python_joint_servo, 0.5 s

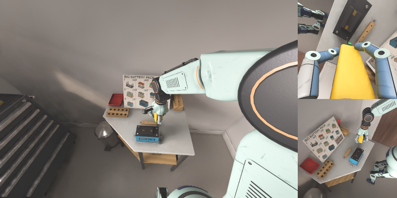R joints -25 13 113 -4 48 26, 388 179 229, 2 0 -100, 100 2 2, 40, tips 0 -26 145, 32 7 145, -19 17 145. Torso joints 308. Base. Camera 48 214 741, 69 5 -72, 7 -100 0
arm.servo_j([-0.438, 0.232, 1.976, -0.063, 0.837, 0.457])
arm.gripper.move(0.040)
arm.move_thumb(0.000, -0.026, 0.145)
arm.move_index(0.032, 0.007, 0.145)
arm.move_middle(-0.019, 0.017, 0.145)
torso.move(0.308)
base.move(0.000, 0.000, 0.000)

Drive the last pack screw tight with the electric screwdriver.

arm.servo_j([-0.439, 0.247, 1.980, -0.064, 0.819, 0.348])
arm.gripper.move(0.025)
arm.move_thumb(0.000, -0.006, 0.137)
arm.move_index(-0.002, -0.001, 0.131)
arm.move_middle(0.003, -0.002, 0.130)
